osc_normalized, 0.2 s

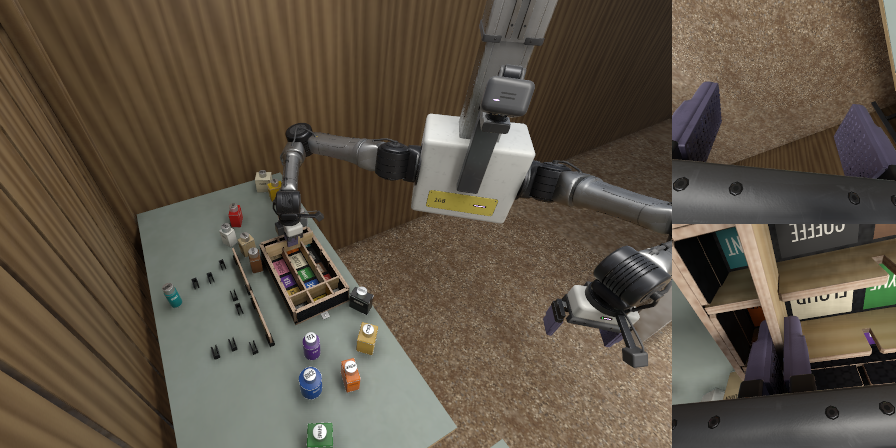R 236 -532 77, 2 -3 -100, 76 65 0, 5. L 553 191 334, 0 0 -100, 0 -100 0, 94. Camera 1001 -194 961, -70 -16 -70, -23 97 0

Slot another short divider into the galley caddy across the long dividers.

[0.002, -0.004, -0.015, 0.009, 0.024, 0.057, 0.99, -0.001, 0.001, 0.000, 0.000, 0.000, 0.000, -1.00]
